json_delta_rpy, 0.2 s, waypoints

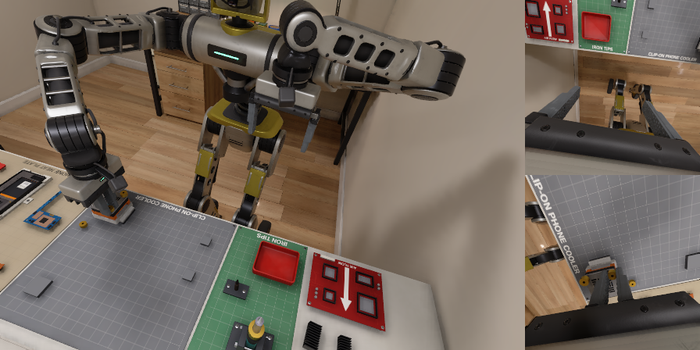R 526 -84 66, 0 0 -100, 100 9 0, 14. L 318 231 260, 0 0 -100, -1 -100 0, 110. Base. Camera 747 325 571, -69 -18 -70, -37 92 13

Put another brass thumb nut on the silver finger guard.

{"right": {"position": {"x": 0.1, "y": 0.0, "z": -2.0}, "rotation": {"roll": 0.0, "pitch": 0.0, "yaw": -29.1}, "grip": 0.07}, "left": {"position": {"x": 0.5, "y": -0.1, "z": 0.1}}, "base": {"forward": 0.1, "left": 0.0, "turn_left": 0.0}}
